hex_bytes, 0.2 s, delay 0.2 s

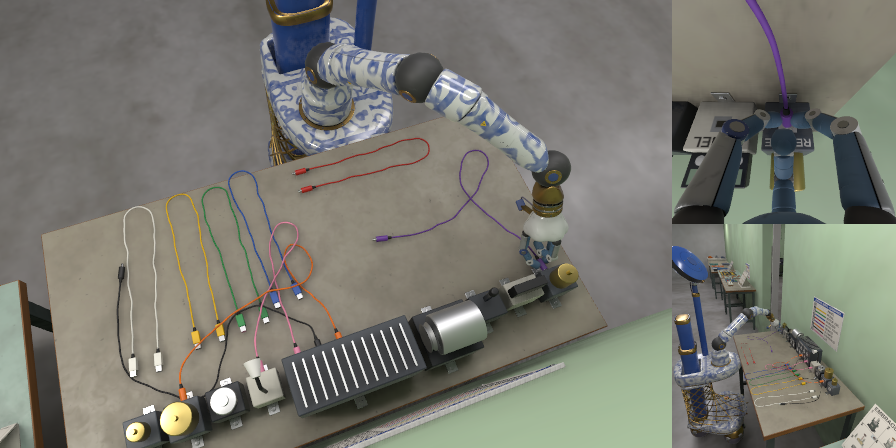R 506 1041 356, 19 83 -53, 96 -28 -9, 16, tips 0 -11 146, 14 9 142, 18 -11 95. Base. Camera 1086, 2 92 40, 100 -2 0

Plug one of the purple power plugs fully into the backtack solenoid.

800800800800800800C7D8008C07D77C87E6829800800800800800800
